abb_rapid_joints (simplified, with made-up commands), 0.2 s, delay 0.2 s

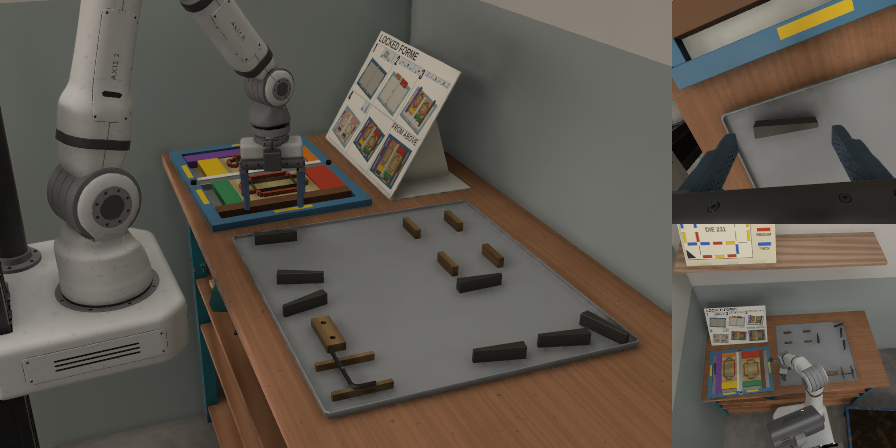R joints -19 9 135 0 36 -55, 387 112 84, 0 0 -100, 96 -29 0, 88. Torso joints 447. Base. Camera -35 -1199 692, 35 83 -43, 92 -39 -1
MoveAbsJ [-18.9,9.1,135.4,0.4,35.5,-54.7], v10, fine, tool0;
g_MoveTo 88.4;
Set_torso [446.9];
Set_base [0.0,0.0,0.0];

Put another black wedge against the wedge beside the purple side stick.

MoveAbsJ [-18.4,10.1,135.9,-0.2,34.6,-54.1], v20, fine, tool0;
